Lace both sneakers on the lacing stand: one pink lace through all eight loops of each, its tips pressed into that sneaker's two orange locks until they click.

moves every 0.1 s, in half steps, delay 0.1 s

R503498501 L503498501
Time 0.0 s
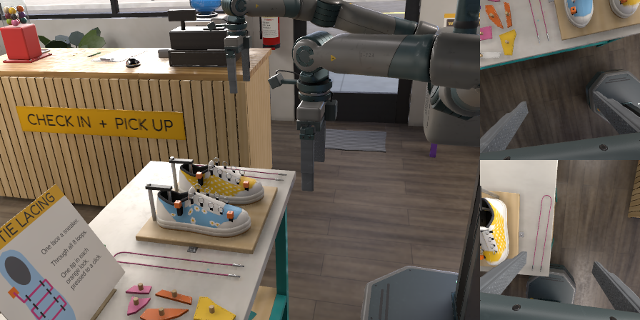C526 R493615634500600500531500595128e570561669 L535620476500600500531500595128e608551432

B500499502
B502495507
B504489513
B505484520
B507479527
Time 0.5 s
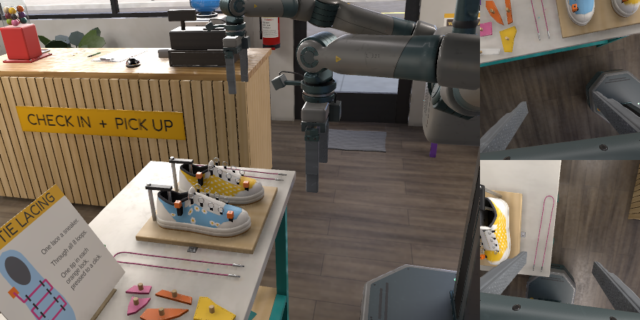C526 R491615632500600500528499596128e568561669 L537620475500600500528499596128e610551433

R506498504 B509474533
B511469539
B513465546
B515461552
B517457557
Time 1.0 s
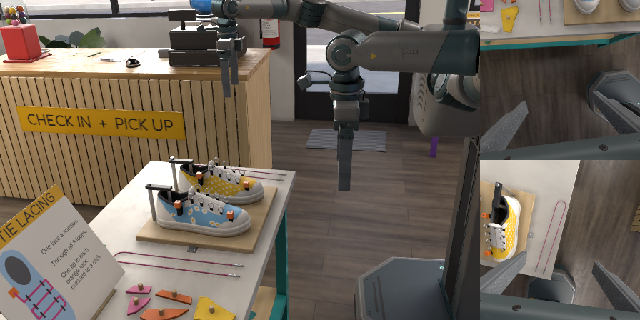C526 R484615624500600500514500599128e556561671 L552620475500600500514500599128e629551442

B518453561
B519449566
B521446571
B523443575
B524441578
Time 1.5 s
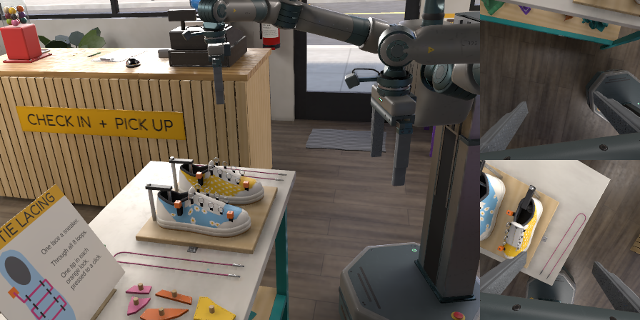C526 R476615607500600500490500600128e535561670 L577619479500600500490500599128e659551465

B524439580
B525438582
B526436584
B527435586
B527435587
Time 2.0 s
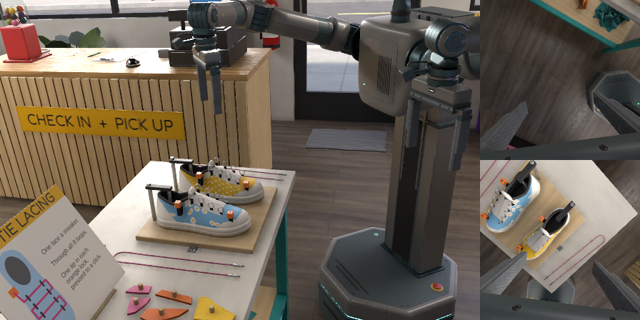C526 R471615584500600501461500592128e508561662 L606620492500600500460500592128e688552502

B527435587
B527435586
B526436585
B525437583
B525438581
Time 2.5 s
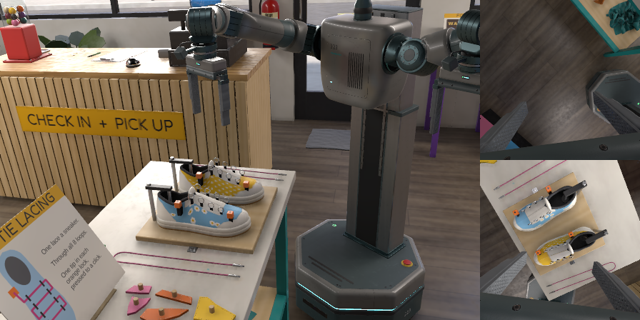C526 R473615558500600501434500575128e484561644 L631620514500600500433500575128e705552550

B524440579
B523443576
B522446572
B520448568
B518451564
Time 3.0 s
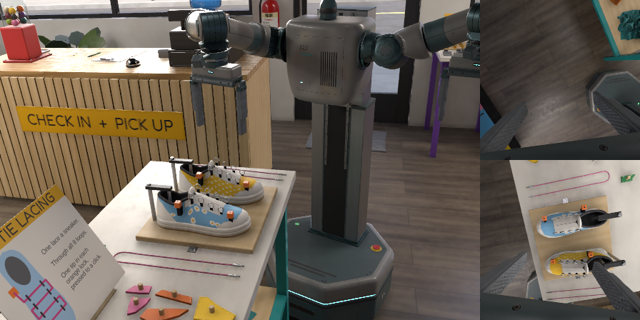C526 R482615538500600501415500553128e469561623 L645620539500600500415500553128e707552595

B517455559
B516460553
B514464547
B512468542
B510472536
